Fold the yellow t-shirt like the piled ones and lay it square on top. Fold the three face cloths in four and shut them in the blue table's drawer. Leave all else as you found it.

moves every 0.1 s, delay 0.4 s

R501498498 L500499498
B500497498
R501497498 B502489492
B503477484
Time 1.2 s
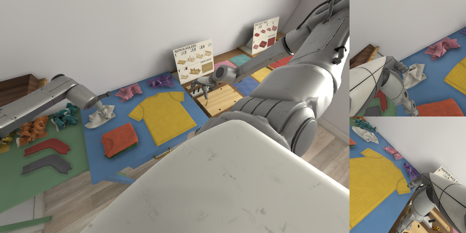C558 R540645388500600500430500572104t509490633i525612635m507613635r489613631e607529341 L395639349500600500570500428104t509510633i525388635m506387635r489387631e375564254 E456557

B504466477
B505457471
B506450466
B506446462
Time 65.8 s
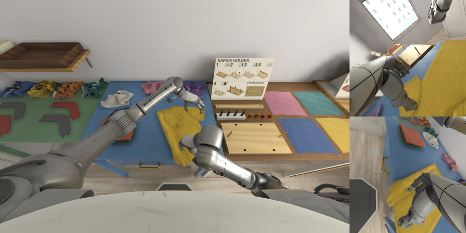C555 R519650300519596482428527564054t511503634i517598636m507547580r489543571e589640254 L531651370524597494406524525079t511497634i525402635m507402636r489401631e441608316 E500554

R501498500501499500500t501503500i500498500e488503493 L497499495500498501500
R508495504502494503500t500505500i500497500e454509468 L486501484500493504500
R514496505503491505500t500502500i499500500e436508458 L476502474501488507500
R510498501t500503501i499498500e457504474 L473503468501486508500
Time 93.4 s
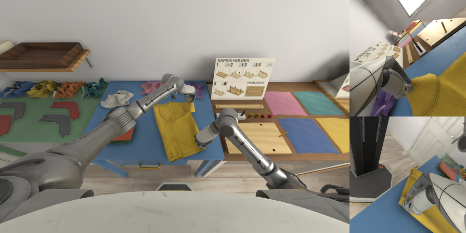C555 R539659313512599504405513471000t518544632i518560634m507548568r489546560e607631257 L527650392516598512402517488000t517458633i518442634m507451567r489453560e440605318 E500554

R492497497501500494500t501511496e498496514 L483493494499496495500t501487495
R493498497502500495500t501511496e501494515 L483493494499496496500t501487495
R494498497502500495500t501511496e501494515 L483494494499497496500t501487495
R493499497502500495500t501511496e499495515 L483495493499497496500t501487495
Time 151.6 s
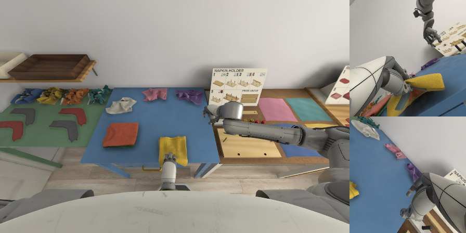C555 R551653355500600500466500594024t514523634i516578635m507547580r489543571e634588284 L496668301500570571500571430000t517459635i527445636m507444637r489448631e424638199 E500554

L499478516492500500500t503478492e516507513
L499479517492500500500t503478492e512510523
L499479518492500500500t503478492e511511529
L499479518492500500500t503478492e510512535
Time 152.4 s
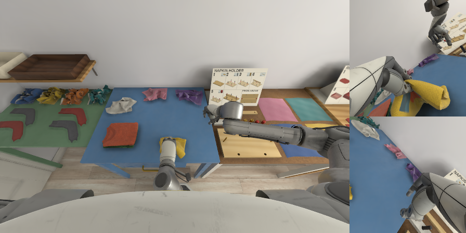C555 R551653355500600500466500594024t514523634i516578635m507547580r489543571e634588284 L496650314500585553500553415000t517460635i527445636m507444637r489448631e439641202 E500554

L499481519492500501500t503478492e509505550
L499481519493500500500t503478492e506502551
L498482519494500500500t503478492e504500550
L497482520495500500500t503478492e503497550
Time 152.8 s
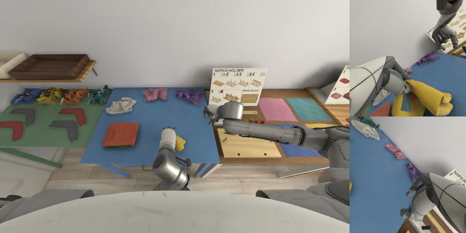C555 R551653354500600500466500594024t514523634i516578635m507547580r489543571e634588284 L496642321501591542500542409000t517460635i527445636m506444637r489448631e442646220 E500554

L497482520494500500500t503478492e503495549
L496482520494500500500t503478492e508493543
L496483517494502500500t503478492e510492535
L494485514494504500500t503478492e501492534
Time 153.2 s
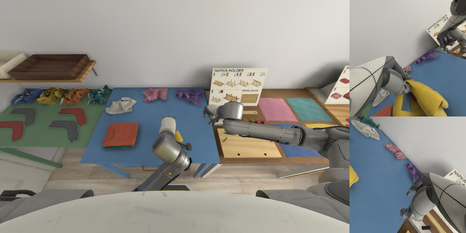C555 R551653354500600500466500594024t514523634i516578635m507547580r489543571e634588284 L496635329501595532500532405000t517460635i527445636m506444637r489448631e445647241 E500554

L489487511496507500500t503478492e484492532
L484489509499510500500t503478492e475494524
L479491507499511500500t503478492e467494519
L476492505499511500500t503478492e460492518
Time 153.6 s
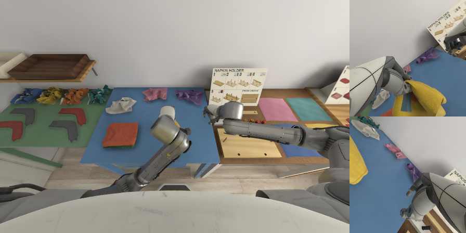C555 R551653354500600500466500594024t514523634i516578635m507547580r489543571e634588284 L495628337501597523499523403000t517460635i527445636m506444637r489448631e448644258 E500554

L475492504499510500500t503478492e456490516
L474493503500509500500t503478492e461492510
L474494502500509500500t503478492
L474496501499509500500t503478492
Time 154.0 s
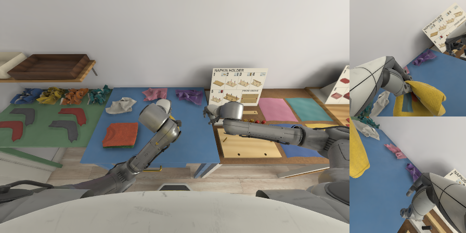C555 R551653354500600500466500594024t514523634i516578635m507547580r489543571e634588284 L489624342503598518486519403000t517460635i527445636m506444637r489448631e438641269 E500554

L474496500499509500500t503478492
L476496500499508500500t503478492
L485498499500505500500t503478492
L494499499t503478492
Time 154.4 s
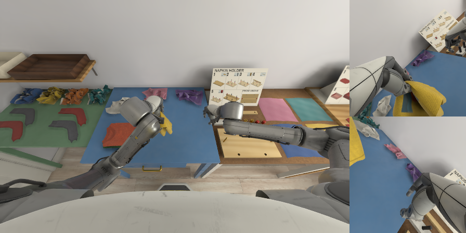C555 R551653354500600500466500594024t514523634i516578635m507547580r489543571e634588284 L479621343505598517472518406000t517459635i527445636m506445637r489448631e422638273 E500554

Lt503478492
Lt503478492
Lt503478492
Lt503478492
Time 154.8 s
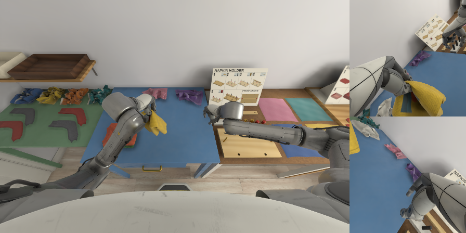C555 R551653354500600500466500594024t514523634i516578635m507547580r489543571e635588284 L470620344507599515462517409000t517459635i527445636m506445637r489448631e412636271 E500554

L499499498t503478492
Lt503478492
L500499498t503478492
Lt503478492
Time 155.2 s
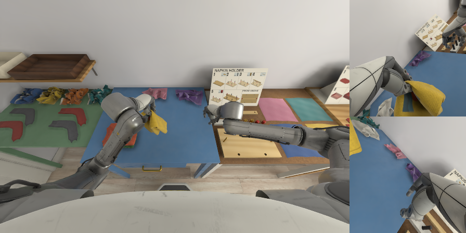C555 R551653354500600500466500594024t514523634i516578635m507547580r489543571e634588284 L470620344507599516462517409000t517459635i527445636m506445637r489448631e412636271 E500554

Lt503478492
Lt503478492
L498500499500501500500t503478492
L491499499499505500500t503478492
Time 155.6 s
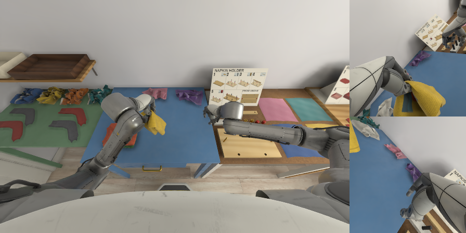C555 R551653354500600500466500594024t514523634i516578635m507547580r489543571e634588284 L470620344507599516462517409000t517459635i527445636m506445637r489448631e412636271 E500554

L483498499499509500500t503478492
L477498499500511501500t503478492
L475498499500511501500t503478492
L474498499499511500500t503478492
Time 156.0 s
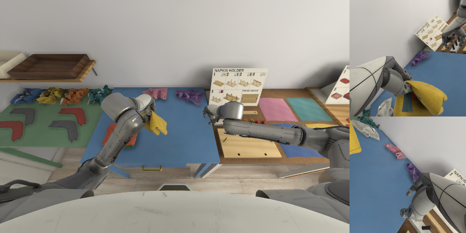C555 R551653354500600500466500594024t514523634i516578635m507547580r489543571e634588284 L470620344507599515461517409000t517459635i527445636m506445637r489448631e412636271 E500554

L474498499499511500500t503478492
L474498499499511501500t503478492
L474498499500510501500t503478492
L473498499499510500500t503478492
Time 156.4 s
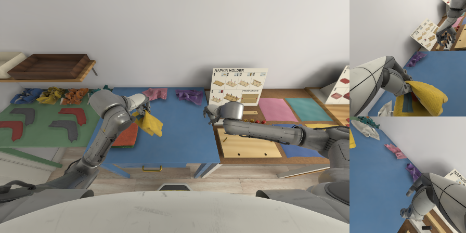C555 R551653354500600500466500594024t514523634i516578635m507547580r489543571e635588284 L462620344508599513448515416000t517459635i527445636m506445637r489448631e402633269 E500554

L473499499499509500500t503478492
L474498499499509500500t503478492
L474499499499509501500t503478492
L474499499500510501500t503478492
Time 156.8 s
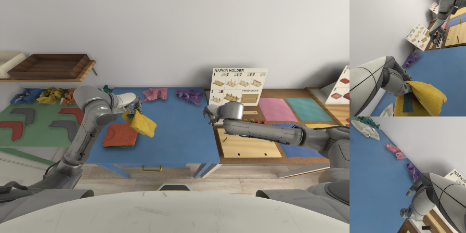C555 R551653354500600500466500594024t514523634i516578635m507547580r489543571e635588284 L452619344509599511435514425000t517459635i527445636m506445637r489448631e389627265 E500554

L474499499500510501500t503478492e485488495
L474498499499509500500t503478492
L475498499499509501500t503478492
L475499499499510501500t503478492
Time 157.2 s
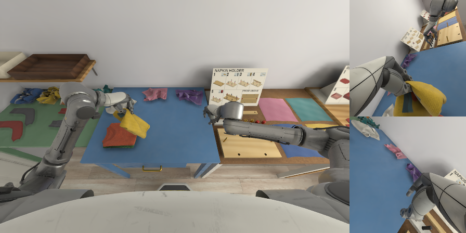C555 R551653354500600500466500594024t514523634i516578635m507547580r489543571e635588284 L440619344509599508426513434000t517459635i527445636m506445637r489448631e379621262 E500554

L475499499499510501500t503478492
L474499499499510501500t503478492
L475499499499511501500t503478492
L475498499499510501500t503478492
